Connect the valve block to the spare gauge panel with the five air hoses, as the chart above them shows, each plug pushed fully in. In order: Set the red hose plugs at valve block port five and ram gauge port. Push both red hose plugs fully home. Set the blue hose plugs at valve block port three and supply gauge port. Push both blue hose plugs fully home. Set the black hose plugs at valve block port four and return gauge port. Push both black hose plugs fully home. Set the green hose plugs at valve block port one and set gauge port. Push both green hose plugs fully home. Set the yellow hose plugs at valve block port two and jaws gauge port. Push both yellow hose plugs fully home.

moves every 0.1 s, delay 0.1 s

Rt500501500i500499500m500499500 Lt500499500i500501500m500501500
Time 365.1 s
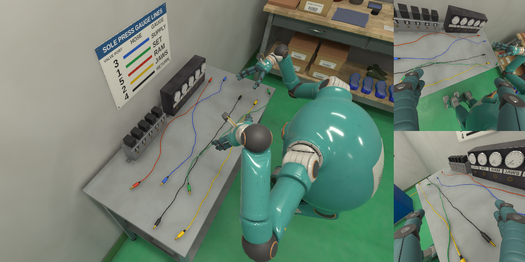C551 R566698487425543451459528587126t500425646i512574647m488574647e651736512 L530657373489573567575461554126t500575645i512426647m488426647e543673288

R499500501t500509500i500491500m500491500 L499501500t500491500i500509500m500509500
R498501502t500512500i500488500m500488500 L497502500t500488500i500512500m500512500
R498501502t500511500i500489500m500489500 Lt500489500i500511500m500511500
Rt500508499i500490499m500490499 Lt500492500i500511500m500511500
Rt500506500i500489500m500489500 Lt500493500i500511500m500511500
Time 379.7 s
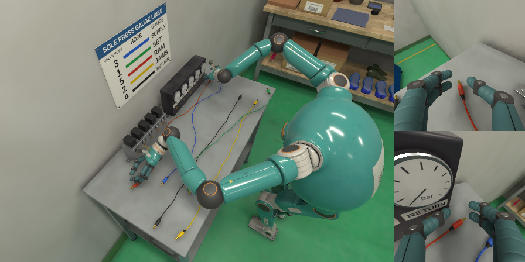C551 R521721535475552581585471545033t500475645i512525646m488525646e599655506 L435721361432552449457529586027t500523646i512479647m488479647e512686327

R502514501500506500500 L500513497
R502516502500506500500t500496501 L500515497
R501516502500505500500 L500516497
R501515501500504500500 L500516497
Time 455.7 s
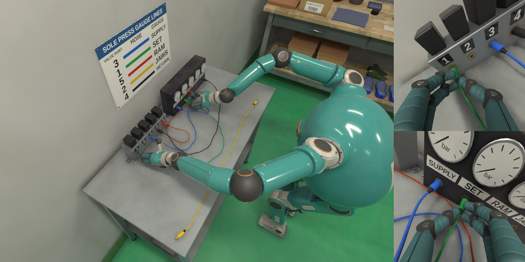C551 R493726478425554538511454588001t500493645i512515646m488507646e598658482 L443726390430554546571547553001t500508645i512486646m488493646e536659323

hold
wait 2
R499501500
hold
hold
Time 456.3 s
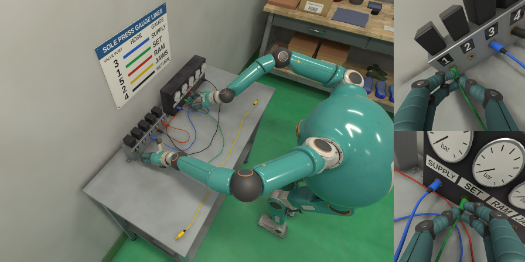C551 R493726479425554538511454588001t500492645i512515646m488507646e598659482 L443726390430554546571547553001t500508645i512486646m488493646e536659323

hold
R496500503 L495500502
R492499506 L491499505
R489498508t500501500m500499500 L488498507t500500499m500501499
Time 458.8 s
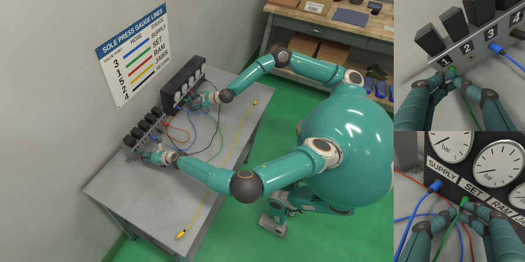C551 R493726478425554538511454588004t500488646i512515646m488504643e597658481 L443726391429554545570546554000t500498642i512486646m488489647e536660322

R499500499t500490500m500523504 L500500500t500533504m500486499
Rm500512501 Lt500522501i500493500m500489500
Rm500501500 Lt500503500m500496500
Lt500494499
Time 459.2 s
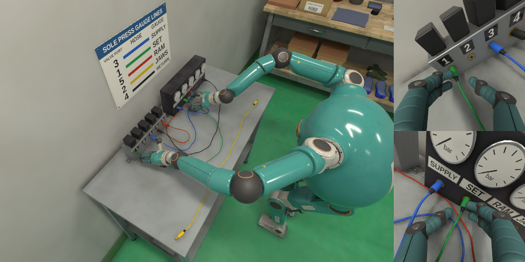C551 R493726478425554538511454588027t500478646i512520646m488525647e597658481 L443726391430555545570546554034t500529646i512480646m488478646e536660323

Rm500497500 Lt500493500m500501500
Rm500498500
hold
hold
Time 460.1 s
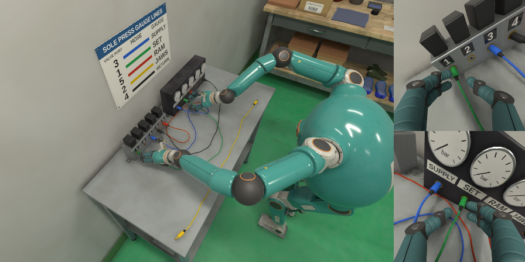C551 R497722477429554545520454586025t500478646i512521646m488521646e598654478 L447722389426554541566546559027t500522645i512479646m488478646e540659317

R542485495499524503500 L529485466503481500500
R550492499499527503500 L529492458504479501500
R553498503499529503500e500490486 L528498453503478501500
R554501505500530503500e500493487 L527502452503478500500
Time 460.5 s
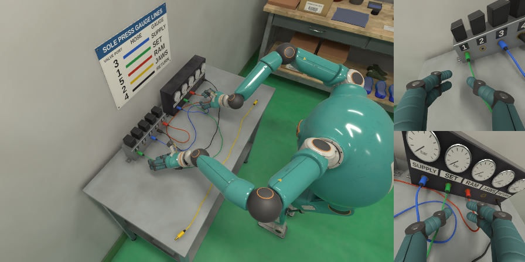C551 R516716475447551568552457574026t500478646i512521646m488521646e599647473 L459716372416551519545543579027t500522645i512479646m488478646e551658304

R554502505500529503500 L526503452503478500500
R553502505499529503500 L526503452503478500500
R553503506499529503500 L526503452503478500500e521503484
R554503507499529503500e501499502 L526502452504478500500e522504484
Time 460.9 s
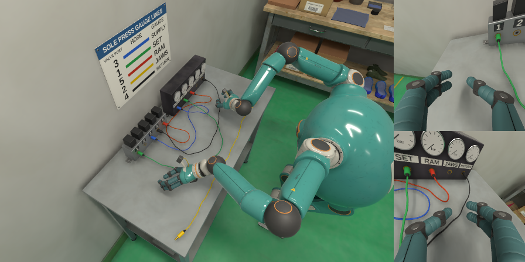C551 R538716477473550583578461549026t500478646i512521646m488521646e599646471 L469717353414550497519539590027t500522645i512479646m488478646e558657298

R554502507499530503500e503492498 L526502452504478500500e522502486
R553501507499530503500e504491501 L525502452503478500500e521501487
R553503507499529503500e505491505 L524503453503478500500
R550505509499528503500e506490506 L522504455503479500500
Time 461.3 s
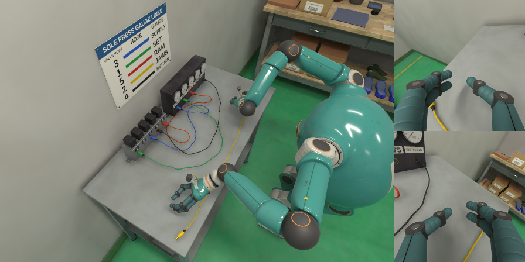C551 R565717480512550586594467507026t500478646i512521646m488521646e601642472 L482718327420551468484533593027t500522645i512479646m488478646e570659290

R541510511499524502500e504497511 L515509461502482499500
R530513511499520502500e502504515 L506513469502485500500
R518514511499515501500 L498514480501489500500
R509512509499510501500 L494512490501493500500
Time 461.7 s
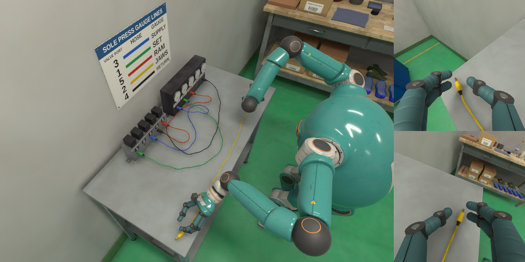C551 R582721484537552577593471476026t500478646i512521646m488521646e602642478 L488722311430552451461529587027t500522645i512479646m488478646e572659289

R504507505 L496507496
R501502501500502500500 L499502499500499500500
R500500500
hold
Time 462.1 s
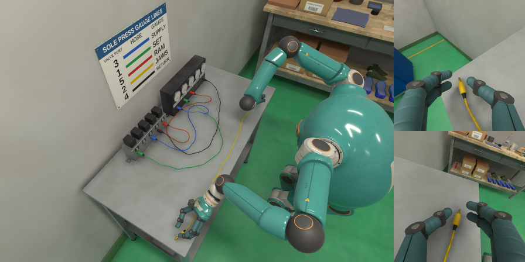C551 R584724486542553574591471470026t500478646i512521646m488521646e602644479 L486724309433553448457529585027t500522645i512479646m488478646e570659290

hold
R500504500 L500503500
R500508499 L500507500
R499511499 L500510500
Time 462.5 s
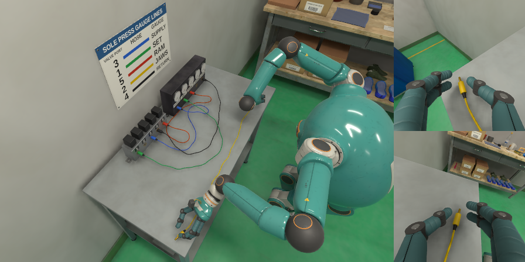C551 R584726486542553574591471470026t500478646i512521646m488521646e601645479 L486726309433552448457529585027t500522645i512479646m488478646e569659291

R499512500 L500512499
R500513500 L500513499
R500513499 L500513500
R500511499 L500510500
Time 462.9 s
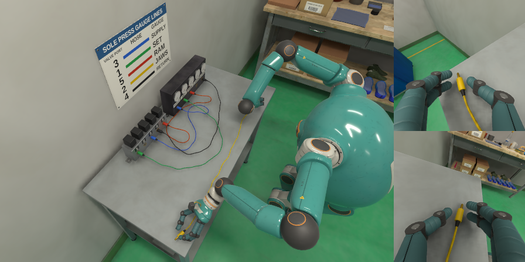C551 R583731486542553574591471469026t500478646i512521646m488521646e600648479 L487731309433552448457529585027t500522645i512479646m488478646e567659292

R500507500 L500507500
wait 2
Rt500498501 Lt500502501
Rt500497501
Lt500503501
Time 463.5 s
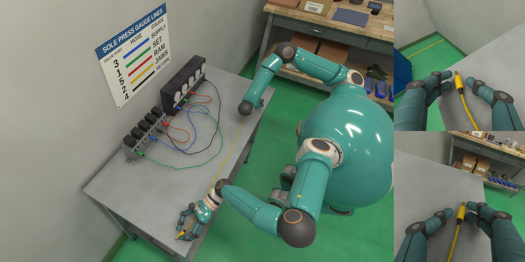C551 R583732486541552575591472469024t500480645i512521646m488521646e599650478 L486732309432552449457528586025t500520645i512479646m488478646e565659293

hold
Rt500496501 Lt500502500i500498500m500509500
Lt500497500m500519494
Lt500480496i500499500m500520493
Rt500495502 Lm500517493
Lm500518492
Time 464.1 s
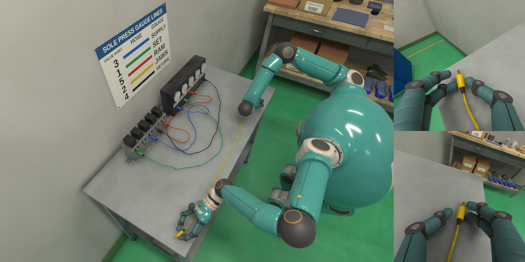C551 R583732486541552575591472469024t500479645i512521646m488521646e599650478 L486732309432552448457528586015t500516644i512477646m488491643e565659293

Lt500487496m500519491
Rt500495502
hold
Rt500494502
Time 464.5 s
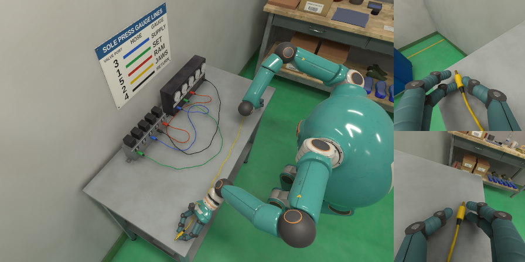C551 R583732486541552575591472469025t500479645i512521646m488521646e599650478 L486732309432552448457529586012t500512646i512477646m488490644e565659293

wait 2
Rt500499500i500502500m500482496
Rt500514499m500480493
Rt500521495m500481493
Rt500518496m500488495
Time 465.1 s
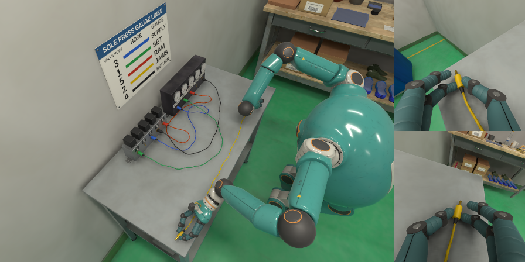C551 R583732486541552575591472469014t500484645i512522646m488508643e599650478 L486732309432552448457529585012t500512646i512477646m488490644e565659293

Rt500515495m500482491
Rt500515495
hold
hold
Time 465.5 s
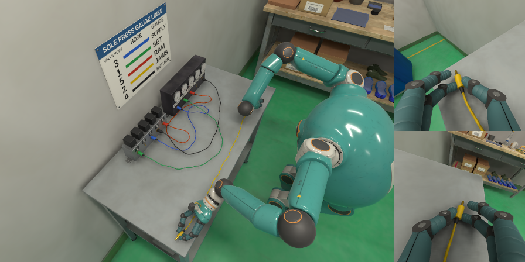C551 R583732486541552575591472470011t500487646i512522646m488509643e599650478 L486732309432552448457529585012t500512646i512477646m488490644e565659293

Rt500514495
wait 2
R501497500 L501497499
R501490500 L501490500
R497480501 L499480503
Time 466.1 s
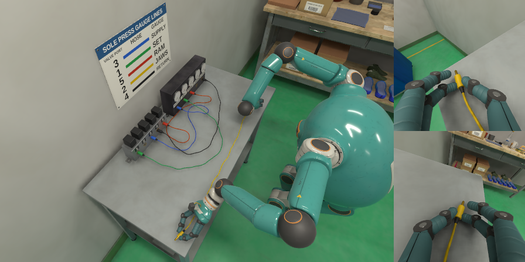C551 R583732486541553574591471470011t500488646i512522646m488510644e599650478 L487732309433553448457529585012t500512646i512477646m488490644e566659293

R494475501 L499475506
R491476502 L497476509
R489479502 L497480510
R492488501 L498488508
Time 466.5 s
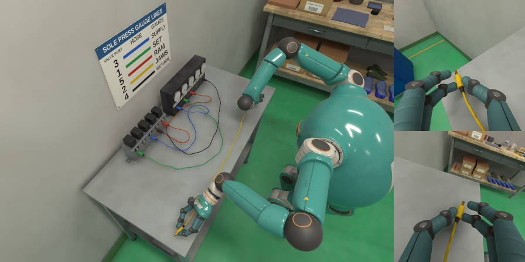C551 R580721486542553574591471469011t500488647i512522646m488510644e602643479 L486721312433553448457529585012t500512646i512477646m488490644e568658291

L499496503
R500500500
hold
hold
R495498501500496500500 L499497507500504500500
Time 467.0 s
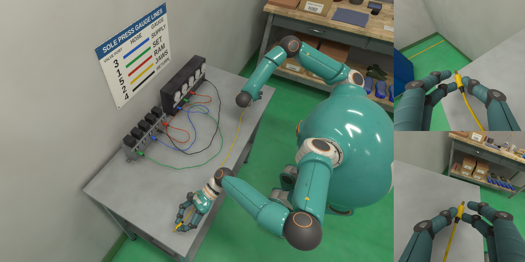C551 R579719486542553574591471469011t500488647i512522646m488510644e602642479 L485719313433553448457529585012t500512646i512477646m488490644e568658292

R489495502500491500500 L497493516500507500500
R481494504500485500500 L494492527500511500500
R473494506500480500500 L491493537500516500500
R467495507500476500500e503491496 L488495544500519500500
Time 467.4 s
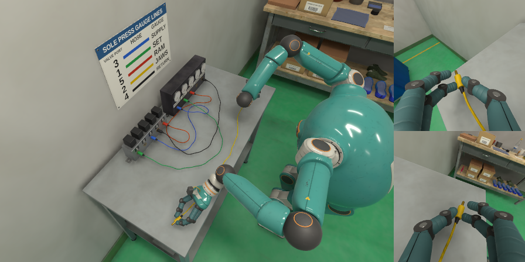C551 R574717488532553579594471482011t500488647i512522646m488510644e602641478 L484717321428553455466529589012t500512646i512477646m488490644e568658292

R464497509500473500500e504491499 L486499548500520499500e486502507
R463500510500472500500e505493504 L485501551501521499500
R463502511499472501500e506494509 L484501551501522500500
R463501511499472501500e507499519 L484501551500522500500
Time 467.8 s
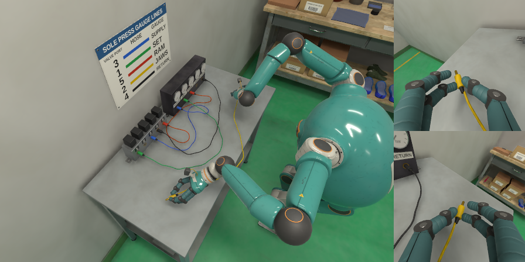C551 R558716492499553585594470519011t500488647i512522646m488510644e604638477 L478716342418554479494529596012t500512646i512477646m488490644e562658295

R463500511500472501500e508504527 L485501551500522500500
R463502511500472500500 L484502551500521500500
R463502512500471500500 L484501551501521500500
R463503513499471501500 L484501551501522500500
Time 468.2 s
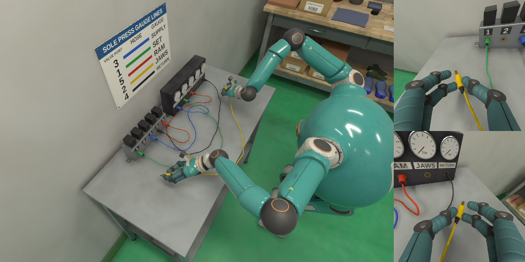C551 R538717497460553575574471561011t500488647i512522646m488510644e609638489 L470717369416554510529529591012t500512646i512477646m488490644e552658304

R464505514499472501500 L482502550500522500500
R465509516499473501500 L478506546500521500500
R467511517500474500500 L473509541501520500500
R473512516500477500500 L472511531501517500500
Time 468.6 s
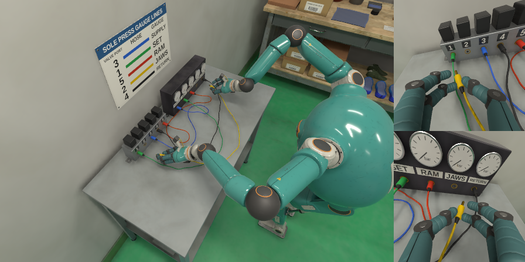C551 R523719502436554554547471584011t500488647i512522646m488510644e612641498 L462719389423554533554529579012t500512646i512477646m488490644e545658311

R479510514499481501500e510520525 L475512521501514500500
R486508511499486501500e508521522 L481511513500510500500
R491506508500491500500e505515514 L486507508500507500500
R495502504500496500500 L492503503
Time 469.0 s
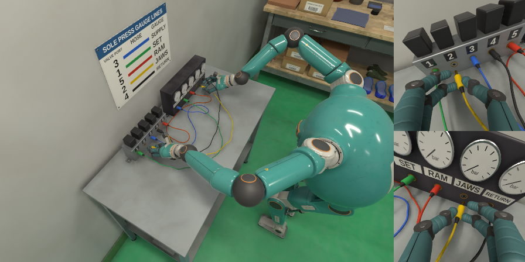C551 R513724508422554532519471594011t500488647i512522646m488510644e617650509 L451724400433555550571528564012t500512646i512477646m488490644e536660322

R498501501 L498501500500501500500
hold
hold
hold
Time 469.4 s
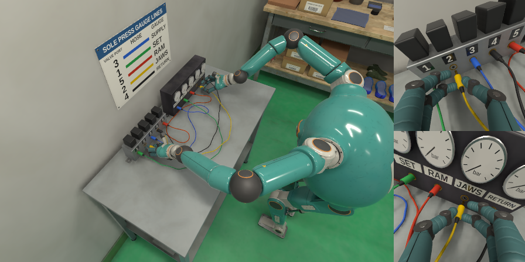C551 R512724508422554530517471594011t500488647i512522646m488510644e617651509 L450725401434555552573528563012t500512646i512477646m488490644e536660323

R499500500 L498500500
R497499501499499499500 L496500501
R496500501 L496500501
R496499502499500499500 L496501501
hold
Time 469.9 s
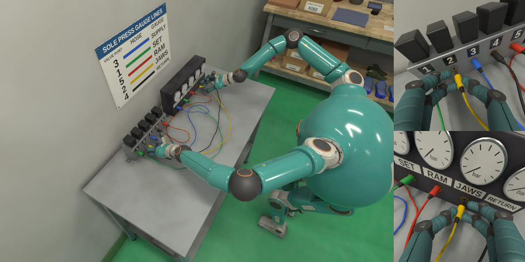C551 R511724509422555529516472595011t500488647i512522646m488510644e616650509 L449725401434555552573528563012t500512646i512477646m488490644e536660324

R498500501 L498500501
R498501501 L498500501
R497500502 L497500502501500501500
R497500502 L496499502
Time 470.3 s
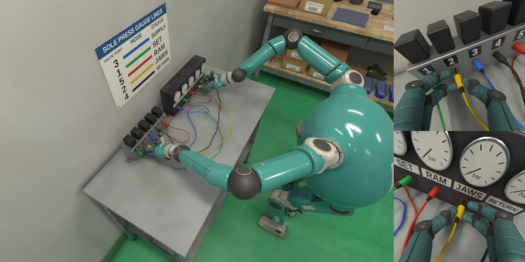C551 R510724509422556529516473595011t500488647i512522646m488510644e616651508 L448725401434555552573528563012t500512646i512477646m488490644e535660325

R496500502 L496500502500500500500
R496500502 L496499503
R496501503 L496500502
R494501503 L495500503
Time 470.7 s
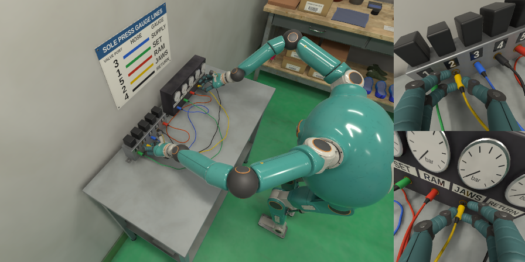C551 R508724510422556529516473595011t500488647i512522646m488510644e615651508 L446725402434554552573528563012t500512646i512477646m488491644e534660327

R493501503 L494501504
hold
R496501502
hold
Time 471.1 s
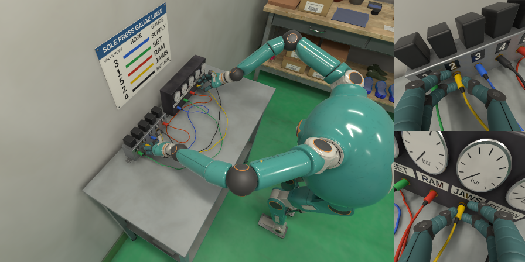C551 R507724511422556529516473595011t500488647i512522646m488510644e614652507 L445725403434554552572528563011t500513646i512478646m488491644e534660328

Ri500502501 Li500498501
Rt500510496m500485493 Lt500490496i500499501m500514493
R498500501t500503499i500501500m500495498 Lt500497499m500505498
R499500501t500499500m500501500 L499501501t500501500i500499500m500499500
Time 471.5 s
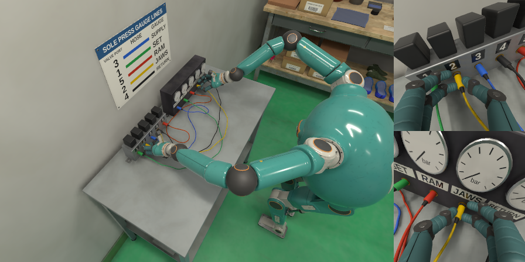C551 R507724511422556529516473595011t500488647i512522646m488510644e614652507 L445725403434554552572528563011t500513646i512478646m488491644e534660328

Rt500498500i500502500m500502500 Lt500501500i500498500
R499501501501500500500i500502500m500502500 L499501500499500500500m500499500
R501501499503500499500 L502502500497501502500
R504502498506499498500e499500499 L504502499495501503500
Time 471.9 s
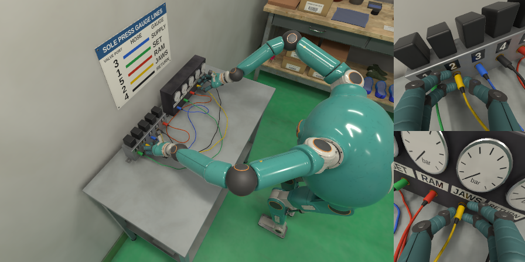C551 R507724511422556530516471594014t500485647i512522646m488512644e614652507 L445725403434554552572529562015t500515646i512478646m488489644e534660328

R506503496509499497500i500501500e500502500 L507503497493502505500e503500494
R507503495510499497500i500498500 L509503496491502506500i500502500
R507503495509499497500i500496500 L508503496492502506500i500505500
R505502496507499497500t500498499i500494500 L506502497494502504500t500500499i500507500
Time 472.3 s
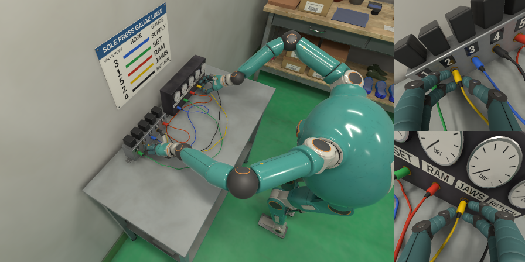C551 R510726509425554537513457589015t500485647i512522646m488513644e613651506 L449726402430554547571543556014t500514646i512478646m488488644e535661325

R502502498504499498500t500496499i500494500m500501501 L503501499496501502500t500504499i500506500m500498501
R501501500m500502502 Lm500497502
Rt500498500m500503502 Lt500503500m500496502
hold
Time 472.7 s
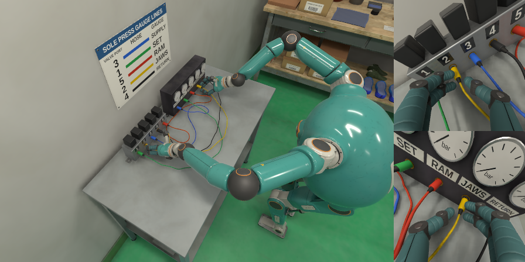C551 R511726509425554538511454588016t500482646i512517646m488514645e613651505 L449727401430555546571546553015t500517645i512484646m488487645e535661325

Rm500502501 Lt500490499i500502500m500508499
Lm500509499
hold
Lt500496500
Lt500495500m500503500
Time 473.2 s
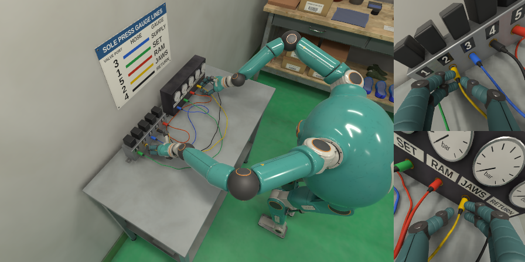C551 R511726509425554538511454588017t500482646i512516646m488516647e613651505 L449727401430555546571546553004t500509645i512486646m488492646e535661325

Lt500494499m500505499
Lt500492498m500506499
Lt500492497m500508498
Lt500492496m500510497
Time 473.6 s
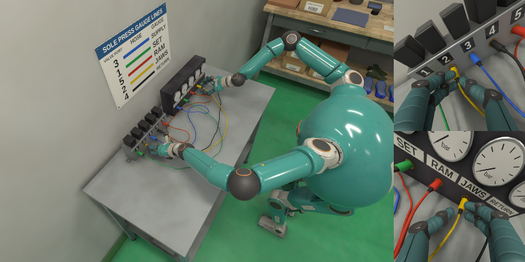C551 R511726509425554538511454588017t500482646i512516646m488516647e613651505 L449727401430555546571546553001t500507646i512486646m488492647e535661325

Lt500493495m500512495
hold
hold
hold
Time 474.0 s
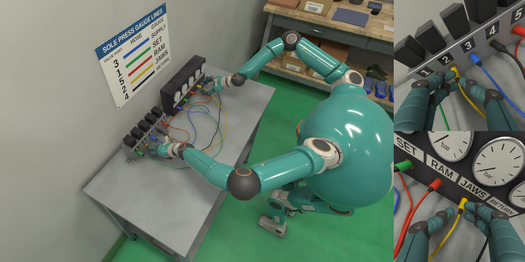C551 R511726509425554538511454588017t500482646i512516646m488516647e613651505 L449727401430555546571546553001t500508645i512486646m488493646e535661325

Rt500511499i500498501m500492500
Rm500490499
hold
Rt500504499i500499500
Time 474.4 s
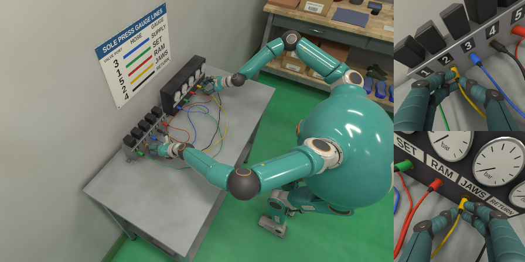C551 R511726509425554538511454588004t500491645i512515647m488509646e613651505 L449727401430555546571546553001t500508645i512486646m488493646e535661325

Rt500504499m500496499
Rt500506498m500494498
Rt500507497m500492497
Rt500507496m500490495
Rt500507495m500488494
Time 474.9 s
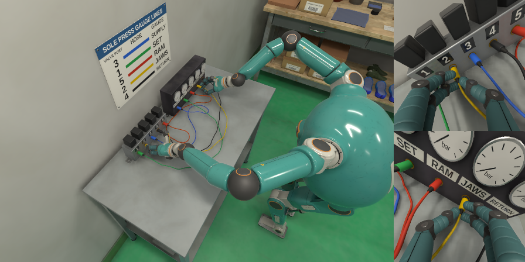C551 R511726509425554538511454588002t500492645i512515647m488508646e613651505 L449727401430555546571546553001t500508645i512486646m488493646e535661325

Rm500487493
hold
hold
R496499502 L496499502
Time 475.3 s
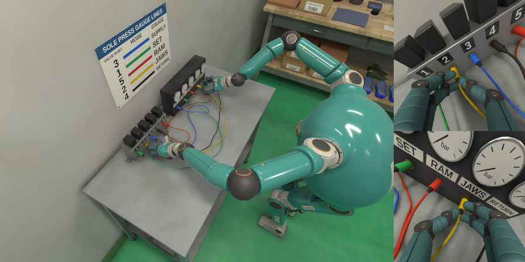C551 R510726509425554538511454588001t500492644i512515647m488507645e613651505 L449727401430555546571546553001t500508645i512486646m488493646e535661325

R492499504 L492498504
R490498507 L489498506
R488498510t500502502m500501503 L486498508501500501500t500499500m500499499
R487498510t500504502m500503504 L486499508t500497501
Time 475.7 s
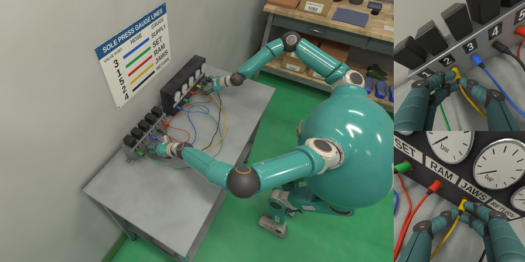C551 R509726509425555537510454588002t500490644i512515647m488504643e612652504 L448726402430555545571546554002t500509644i512486646m488495645e534661327

R487498510t500508501 L488500507t500495500m500496500
R487497510t500513498m500509506 L489498507t500489498m500493503
R486497511t500516495m500513507 L489497507t500486496m500490506
R486497511502501502500t500518491m500517507 Lt500483494m500491506
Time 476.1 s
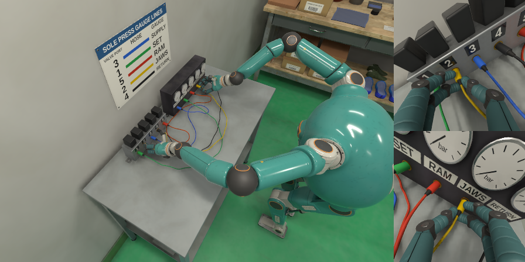C551 R508726510426556537510454588002t500490648i512515647m488504645e611652504 L446726402430555545571546553003t500511647i512486646m488496643e533661329

Rt500503496m500503501
Rt500503493m500505500
Rt500502493m500507501
R490497506t500508491m500512504 L488497506
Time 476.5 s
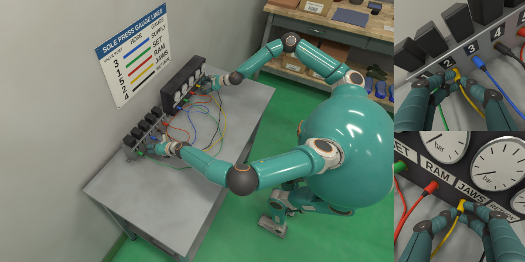C551 R508726511426556538510454588003t500488645i512515647m488502642e611653503 L447726402430555545571546553002t500509647i512486646m488495644e533661329

R495497501t500513492m500516507 L494497504
R501497496t500514493 L500498502
R505497494 L504499500
R507497495i500498499m500499502 L507499499
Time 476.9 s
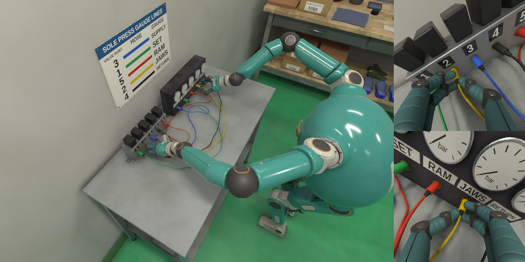C551 R509726509425554538511454588002t500495640i512516647m488512647e612652504 L448727403430554546571546554001t500505646i512484647m488490647e534661326

R506498497t500508495i500496498m500491499 L505498498t500503497i500501500m500506497
Rt500507495i500499499m500490497 Lt500509497i500503500m500514494
Rm500491496 L501499498t500511497m500516492
Rm500490494 Lt500508499i500501500m500513494
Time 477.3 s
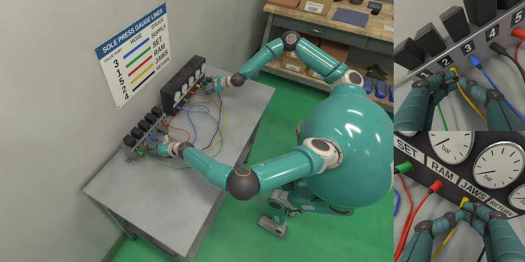C551 R510725508425554539511453588000t500502635i512514646m488508647e612651505 L449726402429554546570547554003t500509643i512486647m488492646e535661325

Ri500501501 Lt500500502i500499500m500510494
Rm500497498 Lt500496503
Rt500474512i500507501m500517501 Lt500511503i500490500m500477503
R500500500t500467512i500513500m500527500 L501500502t500518502i500486500m500467503
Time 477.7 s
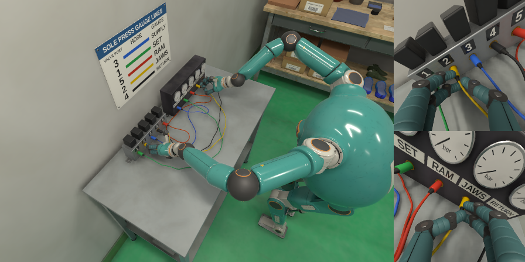C551 R510726508425554538511453588000t500503634i512515647m488507646e612651505 L449726402429554546570547554003t500511644i512485647m488497643e535661325

Rt500468510m500526500 Lt500518501m500464502
Rt500468507m500512500 Lt500509500m500485500
Rt500468507m500501501 Lm500501500
Rt500467506m500497501
